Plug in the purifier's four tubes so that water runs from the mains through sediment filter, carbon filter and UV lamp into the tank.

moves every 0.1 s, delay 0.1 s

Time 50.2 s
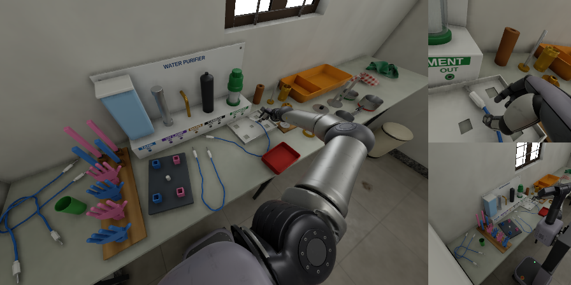C553 R563641401455587519540501592014t513520604i513558605m505537562r492534555e580568305 E471553

R493502503497510495500
R493502505496514493500
R492501507495517492500
R492501508495519491500
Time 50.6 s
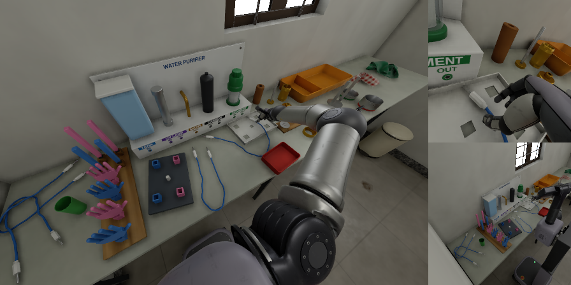C553 R562643402463591520550501587014t513520604i513558605m505537562r492534555e573561310 E471553

R491503508495520491500
R491505508495519492500
R491509507496515494500
R492513505498509496500
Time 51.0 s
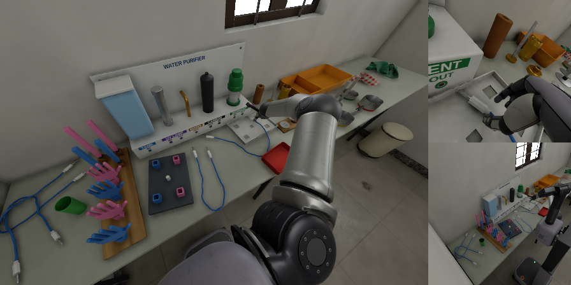C554 R560644405476595521567500574014t513520604i513558605m505537562r492534555e561557317 E471553

R494514504499505498500
R496514502
R497509501
hold
